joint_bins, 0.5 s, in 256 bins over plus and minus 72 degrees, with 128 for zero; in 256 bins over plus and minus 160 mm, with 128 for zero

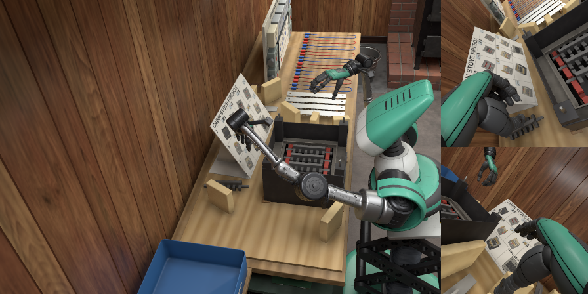R joints 29 49 58 126 103 -99 -5, 362 -362 239, 47 33 -82, 68 46 58, 96, tips 15 -12 123, 21 106 124, 4 106 125, -13 107 122, -28 104 102. L joints 120 10 -52 39 97 -104 -42, 606 54 271, -2 0 -100, -14 99 0, 23, tips 15 -28 124, 21 -66 125, 4 -66 125, -12 -66 121, -27 -68 109. Torso joints 151. Base. Camera 258 1339 1360, 26 -73 -63, -96 -25 -11

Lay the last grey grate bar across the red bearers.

128 128 128 128 128 128 128 255 128 128 128 128 128 128 128 128 128 128 128 128 128 128 128 120 112 125 96 119 142 102 61 128 128 128 128 128 128 128 128 128 128 128 128 128 128 128 128 128 128 128
